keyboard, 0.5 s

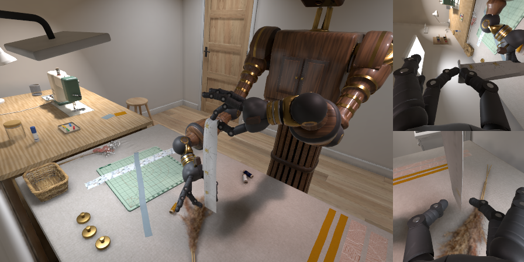R 50 555 561, 41 47 -78, -89 0 -46, 42, tips 0 -30 145, 23 103 129, 0 29 147, -23 103 129. L 65 250 566, -85 32 43, 27 95 -17, 0, tips 0 12 146, 23 -78 145, 0 -5 148, -23 -77 145. Camera 687, 1 46 89, 100 -3 0

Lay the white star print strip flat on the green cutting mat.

R> d5 s5 x15 thumb 0 6 0 middle 0 -9 0
